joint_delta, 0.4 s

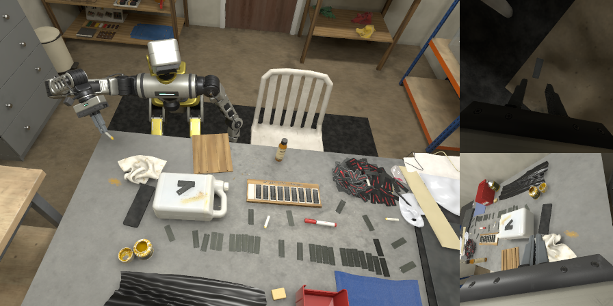R joints 124 56 -77 102 103 -82 55, 462 -193 1003, 61 37 -70, 12 -91 -39, 1. L joints -1 30 -54 48 -143 27 46, 165 320 132, 0 0 -100, 37 -93 0, 37. Torso joints 118. Base. Camera 1189 232 1848, -59 6 -81, 4 100 4

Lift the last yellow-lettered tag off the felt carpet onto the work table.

R505494502489503493498499 L492514503530487512517500 T457 B500500500
